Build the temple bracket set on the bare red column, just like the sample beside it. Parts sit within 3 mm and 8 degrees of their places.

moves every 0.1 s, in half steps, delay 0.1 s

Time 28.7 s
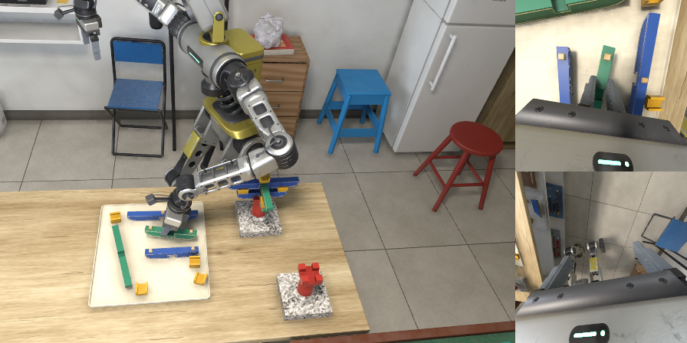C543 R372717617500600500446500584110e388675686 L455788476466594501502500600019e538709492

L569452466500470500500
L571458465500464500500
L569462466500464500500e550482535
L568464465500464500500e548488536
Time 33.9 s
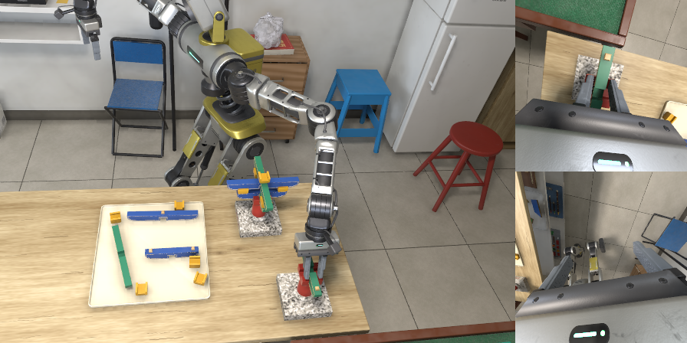C543 R373717617500600500446500584110e388675686 L563764425506594467401501485028e566697514

hold
L500484500
L496466502e506500508
L478452509501506499500
L453446516503512500500
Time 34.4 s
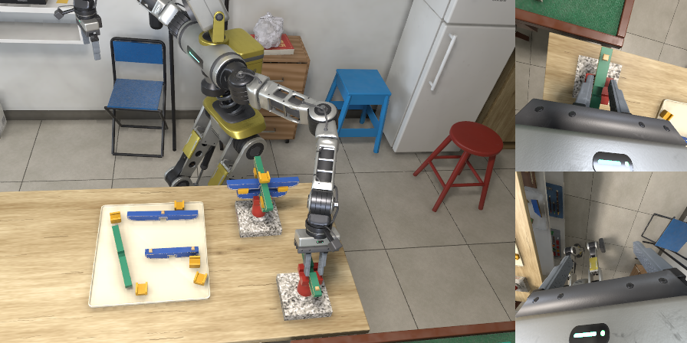C543 R373717617500600500446500584110e388675686 L562759426505594467401501486028e566696514

L432458521506522500500
L418478525507530501500
L413496526508534500500
L416504526508536500506
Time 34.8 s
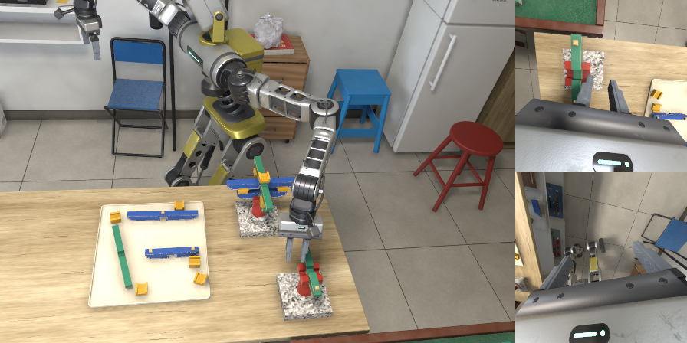C543 R373717617500600500446500584110e388675686 L547752430500595470400501504028e567694516

L416510526508536500500
L416512526508536500500
L418514527508536500500
L419516526507536498500
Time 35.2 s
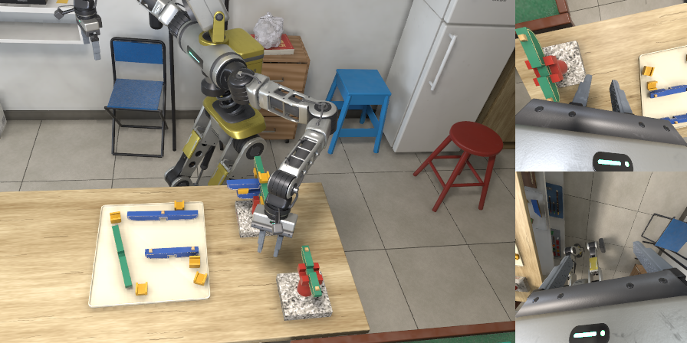C543 R373717617500600500446500584110e388675686 L529754436494597477405501531034e565695513

L419518526507534498500
L419522526508534497500
L422522526507536495500
L422522526507536495500
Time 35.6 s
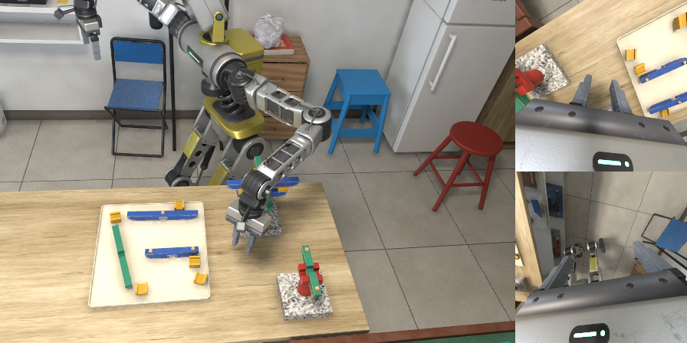C543 R373717617500600500446500584110e388675686 L511758442491598485416501555034e561697508

L422524526507534495500
L425526526505534494500
L425528526504536496500
L423528524504536496500
